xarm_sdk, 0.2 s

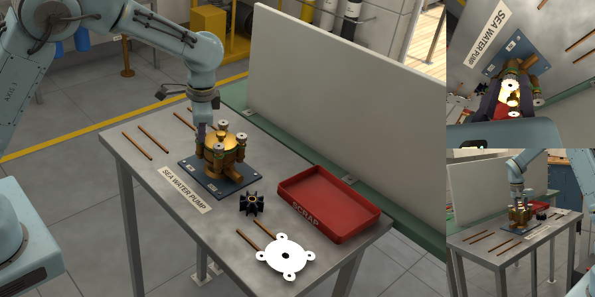R 557 -111 117, 0 1 -100, 54 84 0, 34. Base. Camera 31 -811 717, 52 61 -60, 78 -63 4
arm.set_servo_cartesian([556.9, -111.4, 116.9, 179.8, -0.4, 147.6])
arm.set_gripper_position(402)
base.move(0.0, 0.0, 0.0)

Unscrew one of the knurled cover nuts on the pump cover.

arm.set_servo_cartesian([562.3, -116.7, 116.9, 180.2, -0.1, 120.1])
base.move(0.1, 0.0, 0.0)
